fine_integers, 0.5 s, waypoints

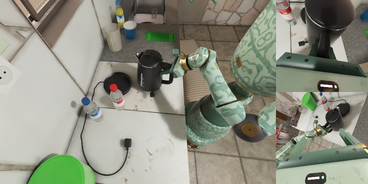R 392 -89 450, 47 61 -64, 51 -78 -36, 110. L 510 54 176, 68 -23 -69, -32 -95 0, 24. Camera 566 522 724, 10 -51 -86, -99 -12 -4
39221,-8865,45014,-23781,-5053,-8779,11000,50991,5380,17597,27448,-4525,11708,2383

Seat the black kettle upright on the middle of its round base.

39091,-8836,45047,-23773,-5064,-8797,11000,53906,4979,18156,27199,-4477,12141,0
